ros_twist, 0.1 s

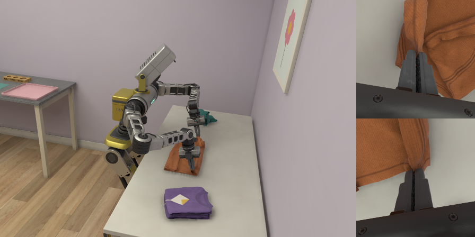R 423 -263 831, 26 0 -97, 97 -1 26, 2. L 414 55 879, 26 -1 -97, -96 -12 -26, 3. Base. Camera 514 -1608 1735, -13 90 -41, 98 18 8

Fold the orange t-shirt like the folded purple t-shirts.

right_twist: {linear: {x: -0.027, y: 0.007, z: -0.027}, angular: {x: 0.01, y: -0.19, z: 0.01}}
right_gripper: {position: 0.000}
left_twist: {linear: {x: -0.087, y: 0.008, z: -0.059}, angular: {x: -0.01, y: -0.17, z: 0.37}}
left_gripper: {position: 0.002}
cmd_vel: {linear: {x: 0.000, y: 0.000}, angular: {z: 0.00}}
